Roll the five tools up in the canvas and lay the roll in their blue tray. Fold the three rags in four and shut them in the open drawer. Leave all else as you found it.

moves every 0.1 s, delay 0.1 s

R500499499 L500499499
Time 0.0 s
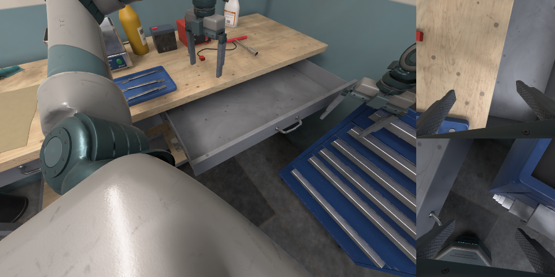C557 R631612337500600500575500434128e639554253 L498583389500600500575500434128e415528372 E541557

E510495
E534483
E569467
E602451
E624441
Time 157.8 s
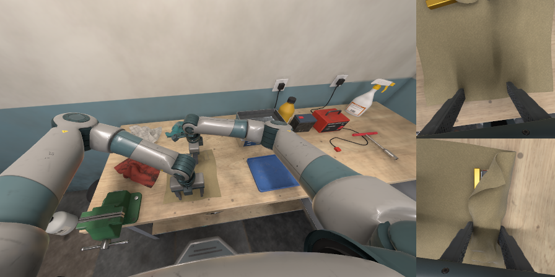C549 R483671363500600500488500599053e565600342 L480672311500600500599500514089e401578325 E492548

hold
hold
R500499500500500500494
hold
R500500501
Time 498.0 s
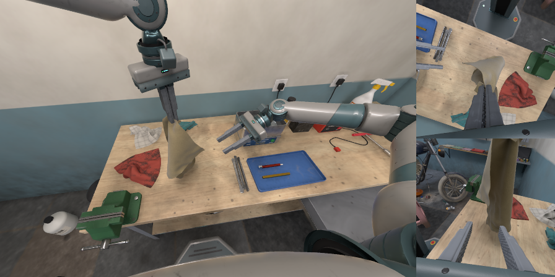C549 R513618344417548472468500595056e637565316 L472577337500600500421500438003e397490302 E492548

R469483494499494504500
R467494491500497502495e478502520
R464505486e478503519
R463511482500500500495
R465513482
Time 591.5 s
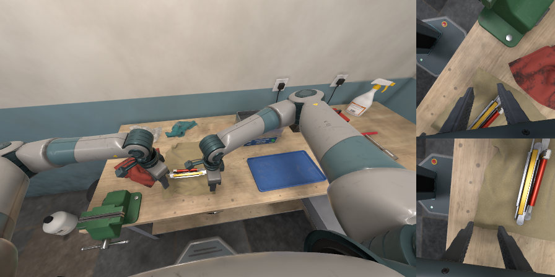C549 R504658321500600501487500599051e581572348 L450649318500600500422500562049e367584301 E492548

L501504498500521500500
L501505498500522500500
L501505497500523500500
L501506497500524500500
L501506498500523500500
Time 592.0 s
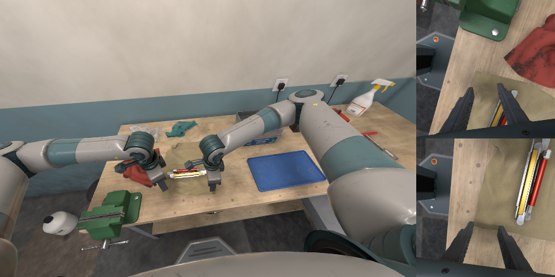C549 R504658320500600500487500599051e581572348 L450652317500600500442500582049e367583301 E492548

L501506498500522500500
L501505498500521500500
L501505498500519499500
L501504498500517500500e498497501
L500504498500514500500e499496501
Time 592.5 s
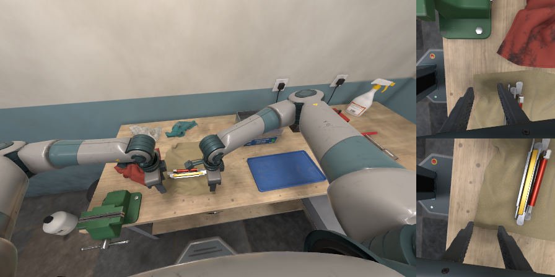C549 R504658320500600500487500599051e581572348 L450654317500600500471500596049e367583301 E492548

L500502499500511500500
L501501499500507500500
hold
hold
hold
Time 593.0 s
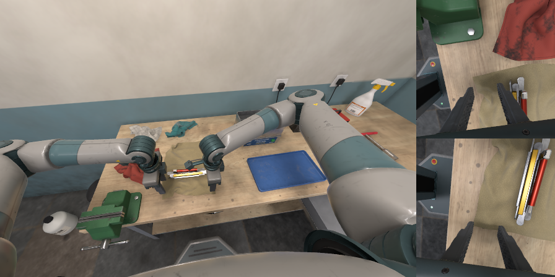C549 R504658320500600500487500599051e581572348 L450656316500600499486501599049e367582302 E492548

R501504499 L500505499
R501510499 L500512499
R501517499 L500520499
R500520500 L501524499
R500521500 L501526499
R501521500 L501526499
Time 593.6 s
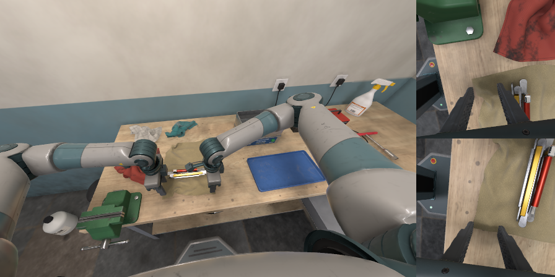C549 R504663321500600500487500599051e581575348 L450661316500600499486501599049e367585301 E492548

R501519499 L501523499
R501515499 L501518498
R500509499 L501511499
hold
hold
